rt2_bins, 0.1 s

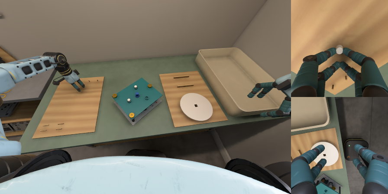R 315 -421 1039, 0 -1 -100, -100 -1 0, 63, tips 19 -40 131, 19 40 131, -19 40 131, -19 -40 131. L 525 469 829, 0 0 -100, 61 80 0, 11, tips 19 13 131, 19 -14 131, -19 -4 131, -19 7 131. Base. Camera 123 3 1350, 55 2 -84, 4 -100 0

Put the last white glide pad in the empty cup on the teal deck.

0 128 128 128 128 128 128 108 128 128 128 128 128 128 128 128 128 128 128 128 126 120 135 128 128 122 255 128 128 128 128 128 128 128 128 128 128 128 128 128 128 128
